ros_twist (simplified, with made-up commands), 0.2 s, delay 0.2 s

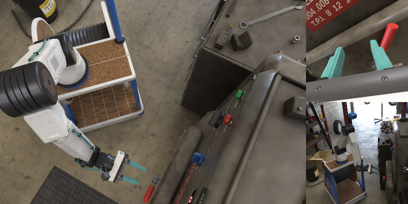R 783 157 878, 60 77 -24, 70 -64 -32, 50. Camera 787 211 1862, -28 8 -96, 29 96 0

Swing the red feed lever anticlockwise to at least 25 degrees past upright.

twist: {linear: {x: 0.058, y: -0.064, z: -0.122}, angular: {x: 0.26, y: 0.48, z: 0.01}}
gripper: {position: 0.050}
